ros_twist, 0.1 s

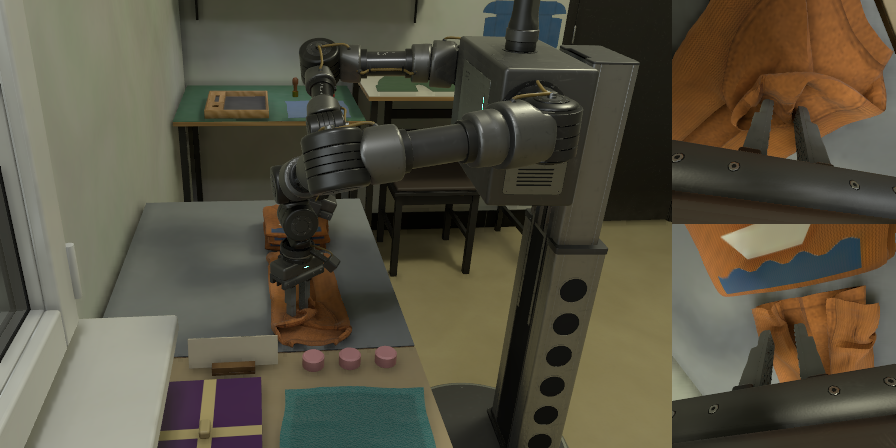R 503 -96 73, 37 3 -93, -93 -6 -38, 23. L 500 152 26, 0 1 -100, 74 67 0, 24. Base. Camera 496 1294 770, -6 -90 -43, -100 5 3

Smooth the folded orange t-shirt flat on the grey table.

right_twist: {linear: {x: 0.000, y: 0.000, z: 0.000}, angular: {x: 0.00, y: 0.00, z: 0.00}}
right_gripper: {position: 0.023}
left_twist: {linear: {x: -0.017, y: -0.011, z: -0.009}, angular: {x: 0.00, y: 0.02, z: 0.00}}
left_gripper: {position: 0.014}
cmd_vel: {linear: {x: 0.000, y: 0.000}, angular: {z: 0.00}}
